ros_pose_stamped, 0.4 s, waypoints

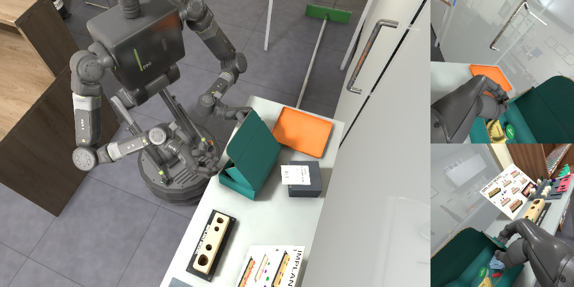R 504 -85 163, 55 75 -37, 78 -62 -8, 18, tips 14 30 124, 24 63 125, 7 64 125, -10 40 59, -21 39 54. L 481 143 118, 97 -8 -25, -6 -99 11, 0, tips 16 -39 124, 24 -53 125, 7 -54 125, -10 -43 56, -22 -42 51. Base. Camera 900 -376 1135, -41 30 -86, 67 74 -5
right_pose: {position: {x: 0.5035, y: -0.0846, z: 0.1626}, orientation: {x: -0.753, y: -0.342, z: -0.492, w: 0.274}}
right_gripper: {position: 0.0184}
right_thumb: {thumb_x: 0.0144, thumb_y: 0.0304, thumb_z: 0.1241}
right_index: {index_x: 0.0238, index_y: 0.0632, index_z: 0.1250}
right_middle: {middle_x: 0.0069, middle_y: 0.0645, middle_z: 0.1250}
right_ring: {ring_x: -0.0099, ring_y: 0.0400, ring_z: 0.0591}
right_little: {little_x: -0.0213, little_y: 0.0394, little_z: 0.0539}
left_pose: {position: {x: 0.4811, y: 0.1427, z: 0.1182}, orientation: {x: 0.789, y: 0.012, z: 0.611, w: 0.061}}
left_gripper: {position: 0.0000}
left_thumb: {thumb_x: 0.0158, thumb_y: -0.0393, thumb_z: 0.1243}
left_index: {index_x: 0.0240, index_y: -0.0528, index_z: 0.1248}
left_middle: {middle_x: 0.0070, middle_y: -0.0544, middle_z: 0.1249}
left_ring: {ring_x: -0.0102, ring_y: -0.0427, ring_z: 0.0557}
left_little: {little_x: -0.0218, little_y: -0.0415, little_z: 0.0508}
base: {forward: 0.0000, left: 0.0000, turn_left: 0.000}

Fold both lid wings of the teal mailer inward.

right_pose: {position: {x: 0.4795, y: -0.0954, z: 0.2202}, orientation: {x: -0.740, y: -0.474, z: -0.385, w: 0.284}}
right_gripper: {position: 0.0197}
right_thumb: {thumb_x: 0.0148, thumb_y: 0.0297, thumb_z: 0.1241}
right_index: {index_x: 0.0238, index_y: 0.0645, index_z: 0.1251}
right_middle: {middle_x: 0.0059, middle_y: 0.0645, middle_z: 0.1250}
right_ring: {ring_x: -0.0099, ring_y: 0.0410, ring_z: 0.0649}
right_little: {little_x: -0.0213, little_y: 0.0391, little_z: 0.0574}
left_pose: {position: {x: 0.4817, y: 0.1413, z: 0.1163}, orientation: {x: 0.791, y: 0.009, z: 0.608, w: 0.062}}
left_thumb: {thumb_x: 0.0172, thumb_y: -0.0548, thumb_z: 0.1182}
left_index: {index_x: 0.0219, index_y: -0.0451, index_z: 0.1218}
left_middle: {middle_x: 0.0061, middle_y: -0.0494, middle_z: 0.1228}
left_ring: {ring_x: -0.0103, ring_y: -0.0430, ring_z: 0.0553}
left_little: {little_x: -0.0211, little_y: -0.0406, little_z: 0.0516}
